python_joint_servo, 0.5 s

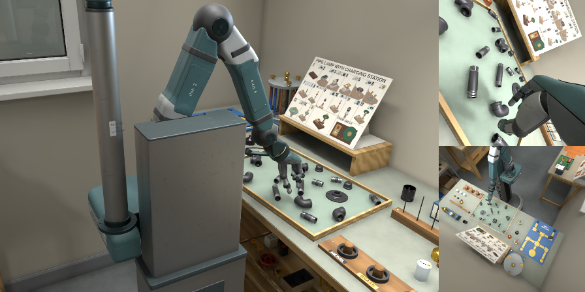R joints 96 15 142 -18 -28, 11 -418 89, -29 -9 -95, 27 -96 0, 19, tips 15 23 124, 16 70 125, 6 44 75. Torso joints 664. Base. Camera -856 369 743, 79 -46 -41, -49 -87 3
arm.servo_j([1.679, 0.270, 2.477, -0.314, -0.492])
arm.gripper.move(0.019)
arm.move_thumb(0.015, 0.023, 0.124)
arm.move_index(0.016, 0.070, 0.125)
arm.move_middle(0.006, 0.044, 0.075)
torso.move(0.664)
base.move(0.000, 0.000, 0.000)

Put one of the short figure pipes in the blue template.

arm.servo_j([1.673, 0.270, 2.477, -0.315, -0.488])
arm.move_index(0.016, 0.071, 0.125)
base.move(-0.086, 0.000, 0.000)
